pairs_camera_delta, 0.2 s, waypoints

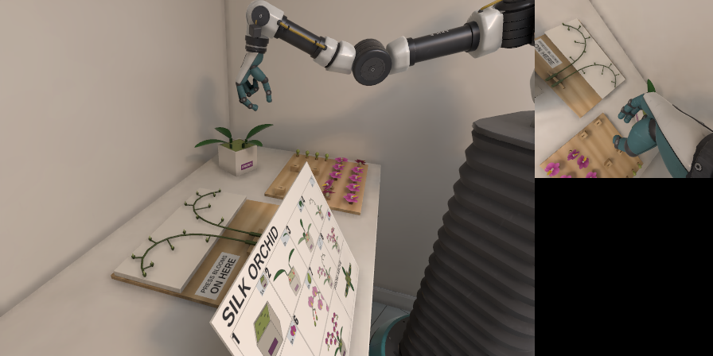R -18 -222 876, 48 79 38, -87 41 26, 31, tips 15 24 124, 23 70 126, 6 70 125, -10 40 66, -21 39 60. Base. Camera 1333, 2 -89 -46

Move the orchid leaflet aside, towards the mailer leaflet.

position x=+1 y=+0 z=-3 rotation rx=+0.1 ry=+0.0 rz=+0.0 thumb thumb_x=+0 thumb_y=+0 thumb_z=+0 index index_x=+0 index_y=-1 index_z=+0 middle middle_x=+0 middle_y=+0 middle_z=+0 little little_x=+0 little_y=+0 little_z=+0 | base forward=+23 left=+48 turn_left=-1.3
